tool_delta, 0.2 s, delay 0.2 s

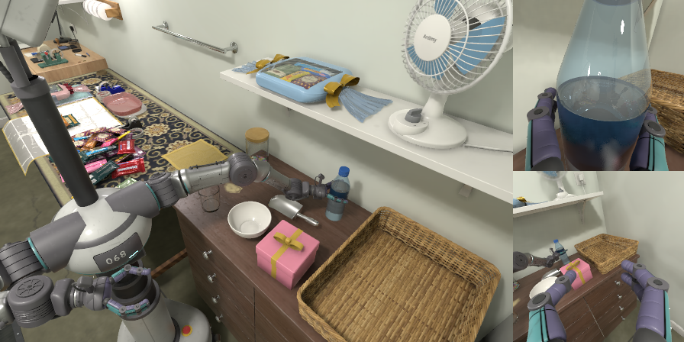R -206 493 275, 97 14 21, 19 14 -97, 48, tips 0 -30 96, 8 29 97, -8 29 97. L 298 687 737, 100 1 -7, -7 0 -100, 83, tips 0 50 96, 8 -49 97, -8 -49 97. Camera 807, 0 63 78, 100 0 0

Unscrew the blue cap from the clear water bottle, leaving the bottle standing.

R500500500500500500499t500499500i500500499m500500499 L501501502500500500484t500490500i500511500m500511500
